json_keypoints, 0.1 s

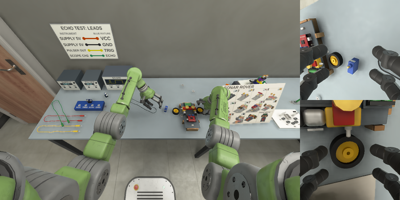R 616 -402 850, 26 1 -97, 97 1 26, 55, tips 19 -36 146, 18 34 148, -18 40 147, -18 -40 147. L 566 -38 958, -19 -49 -85, 23 82 -52, 58, tips 18 36 146, 18 -37 146, -18 -37 147, -18 37 147. Base. Head 0 52. Camera 110 -2 1598, 62 0 -79, 0 -100 0
{"right": {"points": [585.7, -403.1, 965.7, 580.2, -402.6, 840.1, 652.7, -401.4, 859.3], "thumb": [18.5, -36.5, 146.2], "index": [18.4, 34.5, 147.6], "middle": [-18.4, 39.8, 146.8], "ring": [-18.4, -39.6, 147.0]}, "left": {"points": [588.6, 20.4, 1060.1, 574.5, -5.8, 937.5, 556.8, -69.9, 978.0], "thumb": [18.4, 36.4, 146.1], "index": [18.4, -37.5, 146.4], "middle": [-18.4, -37.3, 146.7], "ring": [-18.4, 36.5, 147.0]}, "base": [0.0, 0.0, 0.000], "head": [0.000, 0.902]}

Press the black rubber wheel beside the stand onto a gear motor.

{"right": {"points": [585.9, -405.0, 965.4, 576.6, -404.7, 838.8, 656.6, -403.4, 860.0], "thumb": [18.5, -39.5, 146.2], "index": [18.4, 39.5, 146.6], "middle": [-18.4, 39.5, 146.8], "ring": [-18.4, -39.3, 147.0]}, "left": {"points": [588.5, 20.6, 1060.1, 574.4, -5.7, 937.6, 556.8, -69.7, 977.9], "thumb": [18.4, 36.1, 146.1], "index": [18.4, -37.8, 146.4], "middle": [-18.4, -37.0, 146.7]}, "base": [0.0, -0.1, 0.000]}
